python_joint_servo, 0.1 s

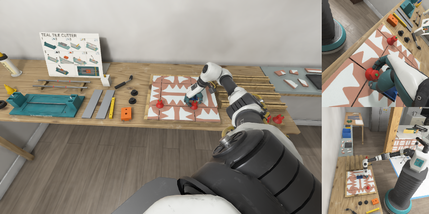R joints 18 55 40 -106 79 85, 364 -580 50, -18 -22 -96, 60 74 -29, 40, tips 15 19 124, 24 74 125, 7 74 125, -10 40 65, -22 39 58. Torso joints 440. Base. Head -40 50. Camera 50 -56 706, 49 -41 -77, -64 -77 0
arm.servo_j([0.320, 0.965, 0.700, -1.857, 1.371, 1.476])
arm.gripper.move(0.040)
arm.move_thumb(0.015, 0.019, 0.124)
arm.move_index(0.024, 0.074, 0.125)
arm.move_middle(0.007, 0.074, 0.125)
arm.move_ring(-0.010, 0.040, 0.065)
arm.move_little(-0.022, 0.039, 0.058)
torso.move(0.440)
base.move(0.000, 0.000, 0.000)
head.move(-0.698, 0.871)

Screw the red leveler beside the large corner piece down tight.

arm.servo_j([0.500, 0.916, 0.540, -2.060, 1.565, 0.943])
arm.move_middle(0.007, 0.075, 0.125)
arm.move_ring(-0.010, 0.040, 0.066)
arm.move_little(-0.021, 0.039, 0.059)
